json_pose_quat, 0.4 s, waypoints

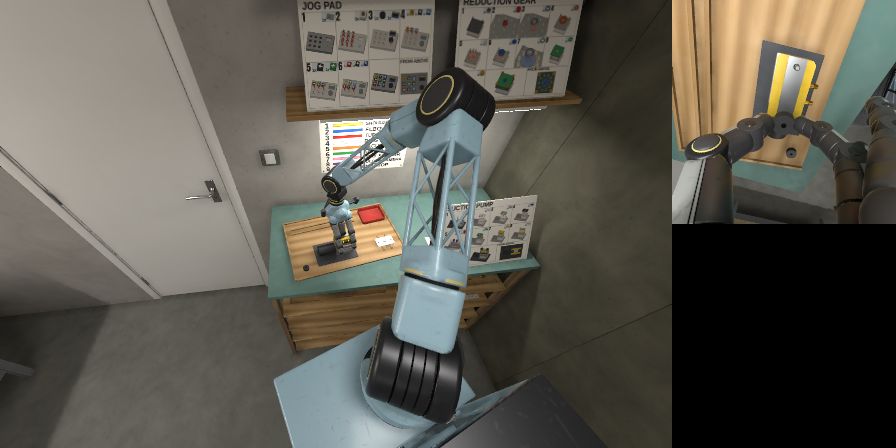R 665 -153 1042, 0 -1 -100, -100 0 0, 21, tips 0 -23 176, 30 100 175, 0 21 178, -30 100 175. Camera 11 169 1916, 59 -29 -75, -44 -90 0
{"arm": {"position": [0.665, -0.153, 1.042], "rotation": [0.003, 0.708, -0.706, 0.003], "gripper": 0.021, "thumb": [0.000, -0.023, 0.176], "index": [0.030, 0.100, 0.175], "middle": [0.000, 0.021, 0.178], "ring": [-0.030, 0.100, 0.175]}}

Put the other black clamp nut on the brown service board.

{"arm": {"position": [0.676, -0.106, 1.065], "rotation": [0.003, 0.694, -0.720, 0.000], "gripper": 0.006, "thumb": [0.000, -0.013, 0.172], "index": [0.030, 0.099, 0.175], "middle": [0.000, 0.005, 0.172]}}
